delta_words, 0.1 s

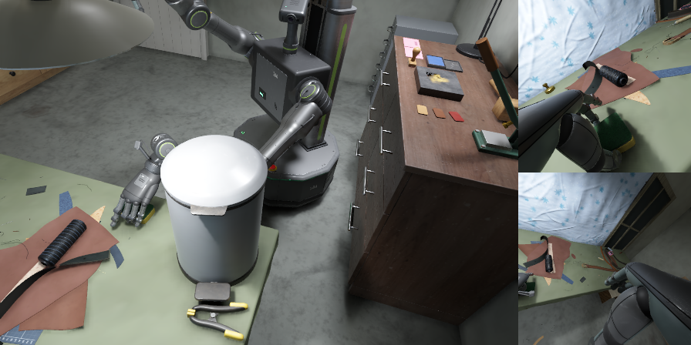R -399 326 1016, 0 100 0, -88 0 -48, 114, tips 18 -13 147, 25 124 148, 5 125 149, -15 125 145, -33 123 122. L -360 831 695, -16 99 3, 46 5 89, 78, tips 22 -20 149, 29 -143 139, 5 -90 151, -16 -88 146, -34 -106 130. Camera 856, 4 68 74, 100 -6 0

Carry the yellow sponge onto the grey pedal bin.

R right 0 tipaway 0 L close 15t499497500i500498499m500504499r500503500l499498499
